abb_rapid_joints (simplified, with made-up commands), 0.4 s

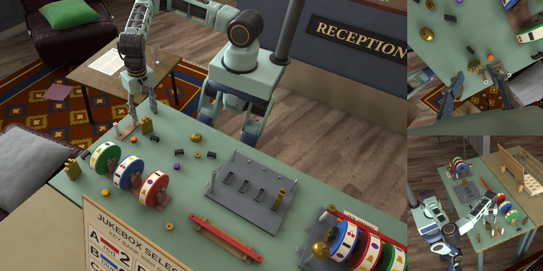R joints 92 84 93 119 -83 89 -41, 381 -230 122, 0 0 -100, 92 -38 0, 67. Torso joints 425. Base. Camera 941 279 855, -59 -27 -76, -46 88 5
MoveAbsJ [92.0,83.6,92.8,118.7,-83.0,89.0,-40.8], v10, fine, tool0;
g_MoveTo 66.5;
Set_torso [425.1];
Set_base [0.0,0.0,0.0];

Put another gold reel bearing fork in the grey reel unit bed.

MoveAbsJ [92.2,87.7,87.8,119.5,-89.0,86.6,-40.3], v150, fine, tool0;
Set_base [0.1,0.1,0.0];
